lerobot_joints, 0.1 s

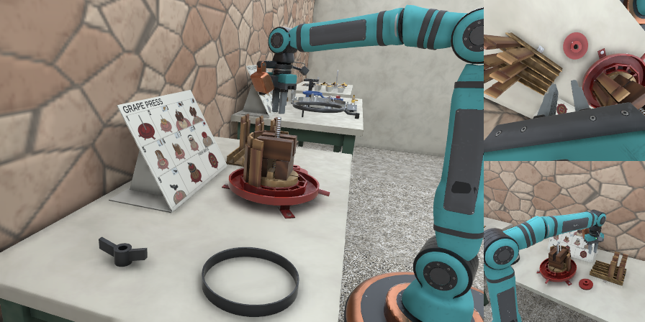R joints 28 -1 98 0 82 -71, 583 -274 222, 0 0 -100, -69 73 0, 27. Base. Camera 465 961 418, 18 -94 -30, -98 -20 5
{"j1.pos": 27.8, "j2.pos": -0.8, "j3.pos": 98.2, "j4.pos": 0.3, "j5.pos": 82.5, "j6.pos": -71.1, "grip.pos": 24, "forward.pos": 0.0, "left.pos": 0.0, "turn_left.pos": 0.0}

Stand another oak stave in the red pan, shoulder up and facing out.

{"j1.pos": 33.5, "j2.pos": 4.7, "j3.pos": 93.8, "j4.pos": 0.2, "j5.pos": 81.1, "j6.pos": -103.8, "grip.pos": 24, "forward.pos": 0.0, "left.pos": 0.0, "turn_left.pos": 0.0}
